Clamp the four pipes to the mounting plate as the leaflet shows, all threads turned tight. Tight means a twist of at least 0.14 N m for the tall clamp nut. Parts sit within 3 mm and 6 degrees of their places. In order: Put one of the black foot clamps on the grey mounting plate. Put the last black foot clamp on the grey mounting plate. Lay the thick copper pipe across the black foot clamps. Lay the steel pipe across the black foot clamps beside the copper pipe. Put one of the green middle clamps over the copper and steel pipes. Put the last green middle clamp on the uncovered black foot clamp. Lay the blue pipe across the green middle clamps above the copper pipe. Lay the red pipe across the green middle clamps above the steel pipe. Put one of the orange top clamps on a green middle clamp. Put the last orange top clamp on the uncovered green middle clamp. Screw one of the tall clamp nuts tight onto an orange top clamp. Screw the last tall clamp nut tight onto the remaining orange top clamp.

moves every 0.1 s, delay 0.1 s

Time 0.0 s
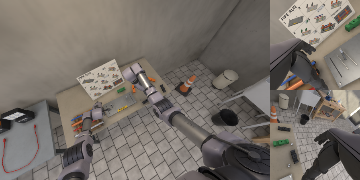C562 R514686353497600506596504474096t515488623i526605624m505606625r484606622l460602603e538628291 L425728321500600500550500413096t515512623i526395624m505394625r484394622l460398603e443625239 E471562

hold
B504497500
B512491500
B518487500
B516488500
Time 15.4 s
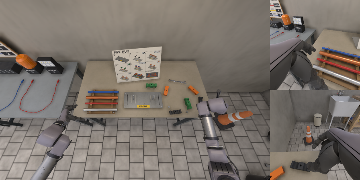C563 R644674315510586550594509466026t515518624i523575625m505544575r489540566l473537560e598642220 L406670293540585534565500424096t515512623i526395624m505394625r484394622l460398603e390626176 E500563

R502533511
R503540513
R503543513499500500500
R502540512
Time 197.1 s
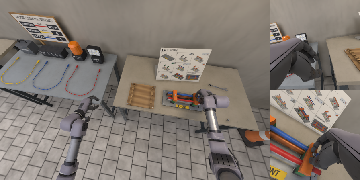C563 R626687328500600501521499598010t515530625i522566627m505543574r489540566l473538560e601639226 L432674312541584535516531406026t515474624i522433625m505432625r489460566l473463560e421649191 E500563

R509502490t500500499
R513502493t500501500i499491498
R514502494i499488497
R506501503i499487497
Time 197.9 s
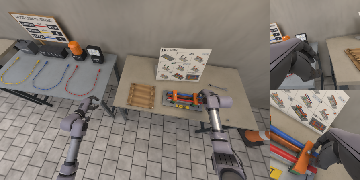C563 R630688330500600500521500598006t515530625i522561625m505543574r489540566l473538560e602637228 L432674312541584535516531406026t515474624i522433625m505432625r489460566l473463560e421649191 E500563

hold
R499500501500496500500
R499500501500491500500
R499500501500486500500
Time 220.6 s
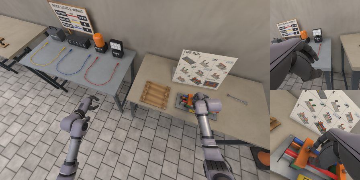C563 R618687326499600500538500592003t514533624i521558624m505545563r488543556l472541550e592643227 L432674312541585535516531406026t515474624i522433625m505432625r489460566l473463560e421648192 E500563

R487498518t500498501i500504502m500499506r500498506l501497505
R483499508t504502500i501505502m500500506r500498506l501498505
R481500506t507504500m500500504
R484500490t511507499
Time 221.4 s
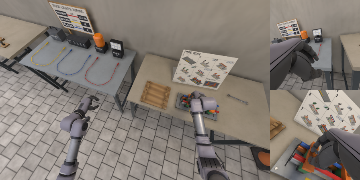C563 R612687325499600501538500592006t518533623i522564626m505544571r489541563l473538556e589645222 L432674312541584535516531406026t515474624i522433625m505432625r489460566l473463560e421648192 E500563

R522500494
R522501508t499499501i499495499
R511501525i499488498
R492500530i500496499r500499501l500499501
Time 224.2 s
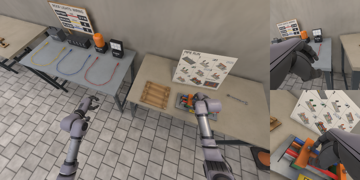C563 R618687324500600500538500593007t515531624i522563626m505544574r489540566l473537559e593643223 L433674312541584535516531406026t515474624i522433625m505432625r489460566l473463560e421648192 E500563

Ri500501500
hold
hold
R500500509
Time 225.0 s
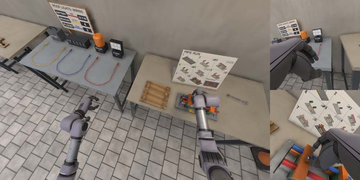C563 R617687332500600499538501593012t511526624i522562626m505544574r489540566l473537559e589643230 L432674312541584535516531406026t515474624i522433625m505432625r489460566l473463560e421649192 E500563

R481500506t507506500
R484500490t510509500
R494499473t508513499
R507501470t501504499
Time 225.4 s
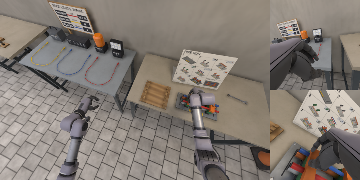C563 R611687330500600500538500593007t516530625i522562626m505544574r489540566l473537559e587645225 L432674313541584535516531406026t515474624i522433625m505432625r489460566l473463560e421649191 E500563

R513501482t498499500
R518500492
R522500494
R521501508i499493498
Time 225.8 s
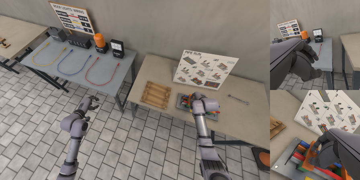C563 R613687325498600501537499593009t516531625i522568627m505544574r489540566l473537559e592645220 L432674313540585535516531406026t515474624i522433625m505432625r489460566l473463560e422649191 E500563

R508502526i499488498
R491500531i500497499
R486499518i500501500
R484500508
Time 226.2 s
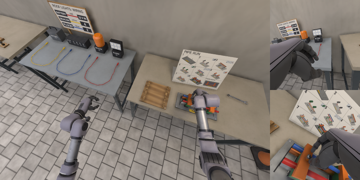C563 R617687332500600499538501593011t510526625i522561625m505544574r489540566l473537559e589643230 L432674312541584535516531406026t515474624i522433625m505432625r489460566l473463560e421649191 E500563

R481500505t507505499
R484499491t510508499
R494499473t509512498
R507501470t502504499
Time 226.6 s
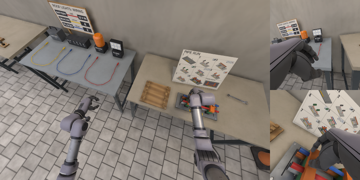C563 R611687330500600500538500593007t516530624i522562625m505544574r489540566l473537559e588645225 L432674313541584535516531406026t515474624i522433625m505432625r489460566l473463560e421649191 E500563

R513501483t498499500
R518500492i500498500
R522501494
R520502507i499493499
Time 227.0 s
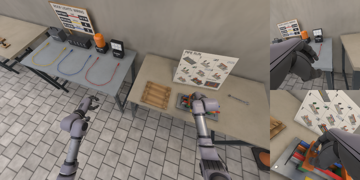C563 R615687324499600501537499593011t515531624i523571627m505544574r489540566l473537559e593644220 L432674313540584535516531406026t515474624i522433625m505432625r489460566l473463560e422649191 E500563

R507501526i499489498
R492499530i500497499
R487499518i500501500
R484500508
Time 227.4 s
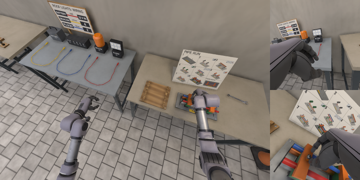C563 R617687331500600500538500593010t512527625i522561625m505544574r489540566l473537559e590643229 L432674312541584535516531406026t515474624i522433625m505432625r489460566l473463560e421649191 E500563

R481500507t507505500
R484500500t509508500
R493499490t509512499
R505501484t502504499
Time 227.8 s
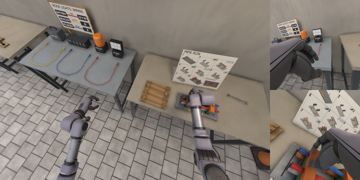C563 R611687332500600500538500593008t516530625i522562626m505544574r489540566l473537559e586645229 L432674312541584535516531406026t515474624i522433625m505432625r489460566l473463560e421649191 E500563

R510501487t499500500
R506500488t498498500
R502499485t498498500
R503501485
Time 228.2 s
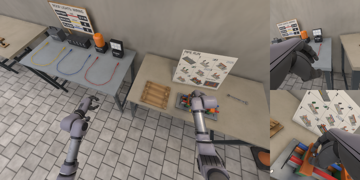C563 R614687327500600500538500593006t516531624i522562626m505544574r489540566l473537559e589645225 L432674312541584535516531406026t515474624i522433625m505432625r489460566l473463560e421649191 E500563

R508502489
R512502491i499491498
R513503492i499488497
R507502503i499487497
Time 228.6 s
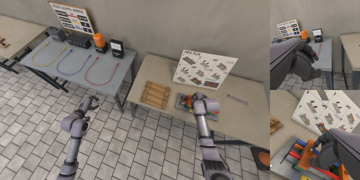C563 R617687323500600500538500593011t515530624i522569627m505544574r489540566l473537559e594644220 L432674312541584535516531406026t515474624i522433625m505432625r489460566l473463560e421649191 E500563

R501500515i500495499
R495499517i500501501
R492500511i500503501
R494501511i500503501
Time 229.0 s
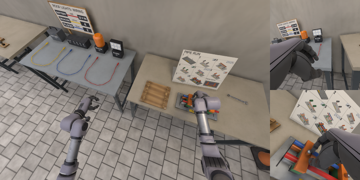C563 R617687327500600500538500593006t515530624i522560625m505544574r489540566l473537559e592643224 L432674312541584535516531406026t515474624i522433625m505432625r489460566l473463560e421649191 E500563

R498500516
R497499515
R493499510
R492499506t504511499
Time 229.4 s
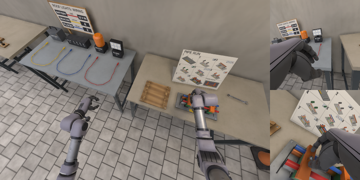C563 R615688332500600499538501593017t511521625i522563626m505544574r489540566l473537559e588643231 L432674312541584535516531406026t515474624i522433625m505432625r489460566l473463560e421649192 E500563

Rt506514499
Rt504514498
Rt502513497
Rt500508498
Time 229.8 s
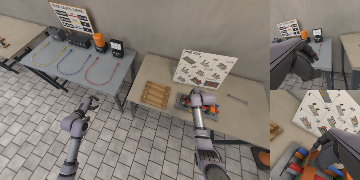C563 R613687333500600500538500592006t518532625i522563626m505544574r489540566l473537559e587644231 L432674312541584535516531406026t515474624i522433625m505432625r489460566l473463560e421649192 E500563

R501500500
R497500502t498503499
R493500502t497500500
R493500494t497496501
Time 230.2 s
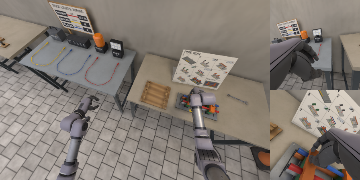C563 R613687334500600500538500592001t517537623i522563626m505544574r489540566l473537559e586644232 L432674312541584535516531406026t515474624i522433625m505432625r489460566l473463560e421649192 E500563

R498500485t499494501
R506500484t499494501
R509500488
R505500488
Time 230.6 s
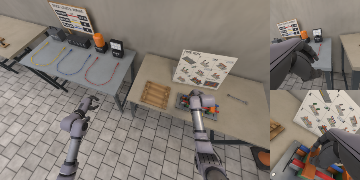C563 R613687329500600500538500592007t515531624i522563626m505544574r489540566l473537559e588644226 L432674312541584535516531406026t515474624i522433625m505432625r489460566l473463560e421649192 E500563

R501500484
R503501486
R508502489i499495498
R513502491i499490498
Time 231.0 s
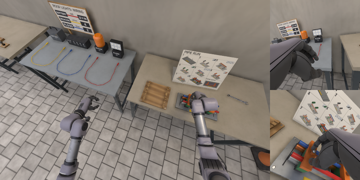C563 R614687325499600501538499593012t515530624i523571627m505544574r489540566l473537559e592644221 L432674312541584535516531406026t515474624i522433625m505432625r489460566l473463560e421649191 E500563

R514502492i499487497
R508502502i499485497
R500501515i499494498
R498499516i500502501
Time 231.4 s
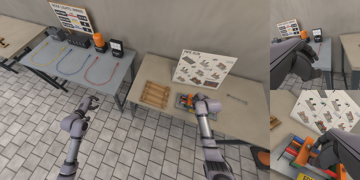C563 R618688324500600500538500592006t515530624i521559624m505544574r489540566l473537559e593643223 L432674312541585535516531406026t515474624i522433625m505432625r489460566l473463560e421648192 E500563

Ri500504501
Ri500504501
hold
hold
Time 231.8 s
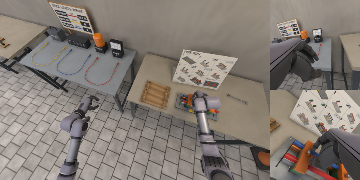C563 R618687327500600500538500592008t515530624i522562625m505544574r489540566l473537559e592643225 L432674312541584535516531406026t515474624i522433625m505432625r489460566l473463560e421649192 E500563

R499500501500497500500
R497501502500493500500
R496501503500490500500
R495501503500488500500
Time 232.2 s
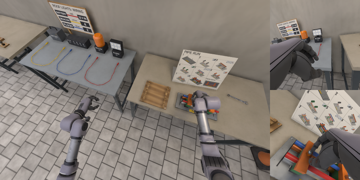C563 R617688327500600500534500594008t515530624i522563625m505544574r489540566l473537559e592643225 L432674312541584535516531406026t515474624i522433625m505432625r489460566l473463560e421649192 E500563

R495501502500489500500
R496500502500491500500
R497500501500495500500
hold
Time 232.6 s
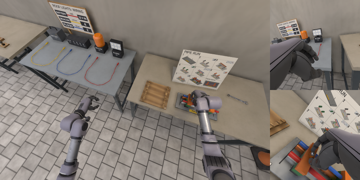C563 R615688328500600500518500598008t515530624i522563625m505544574r489540566l473537559e594642225 L432674312541584535516531406026t515474624i522433625m505432625r489460566l473463560e421649192 E500563

hold
hold
Rt500502500i500499500
Rt500505500i499495500
hold
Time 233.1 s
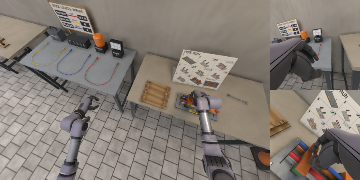C563 R615688328500600500518500598006t515531624i522562626m505544574r489540566l473537559e594642225 L432674312541584535516531406026t515474624i522433625m505432625r489460566l473463560e421649192 E500563

Rt500505500i499495500
Rt500501500i500499500
Rt502513495i499486494m500500499r500500499l500500499
Rt504527488i498474486m500500497r500500497l500500498
Rt505535482i497466479l500500497
